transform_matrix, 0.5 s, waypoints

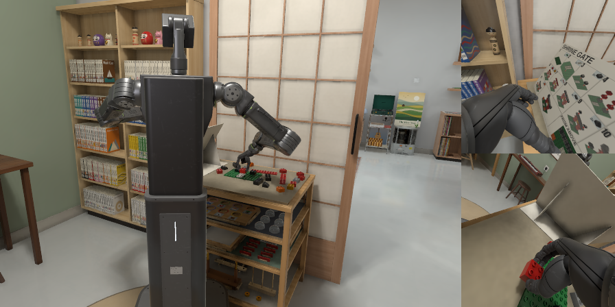R 382 -306 81, -1 0 -100, 49 87 -1, 26, tips 13 19 104, 19 58 105, 5 58 105, -8 34 48, -18 34 44. L 588 118 218, -38 -53 -76, -88 45 13, 81, tips 13 10 103, 18 -89 104, 3 -90 105, -11 -90 102, -24 -88 86. Base. Camera -1167 -127 578, 96 -7 -25, -6 -100 3
right matrix: -0.872 0.490 -0.008 0.382 0.490 0.872 -0.002 -0.306 0.006 -0.005 -1.000 0.081; gripper: 0.026; thumb: 0.013 0.019 0.104; index: 0.019 0.058 0.105; middle: 0.005 0.058 0.105; ring: -0.008 0.034 0.048; little: -0.018 0.034 0.044
left matrix: -0.266 -0.885 -0.382 0.588 -0.720 0.446 -0.531 0.118 0.641 0.134 -0.756 0.218; gripper: 0.081; thumb: 0.013 0.010 0.103; index: 0.018 -0.089 0.104; middle: 0.003 -0.090 0.105; ring: -0.011 -0.090 0.102; little: -0.024 -0.088 0.086
base: 0.000 0.000 0.000

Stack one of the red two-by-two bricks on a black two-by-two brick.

right matrix: -0.873 0.488 -0.006 0.509 0.488 0.873 0.004 -0.296 0.007 0.001 -1.000 0.078; gripper: 0.012; thumb: 0.015 0.040 0.098; index: 0.019 0.046 0.102; middle: 0.005 0.049 0.102; ring: -0.008 0.035 0.047
left matrix: -0.256 -0.889 -0.380 0.587 -0.720 0.437 -0.539 0.119 0.645 0.135 -0.752 0.217
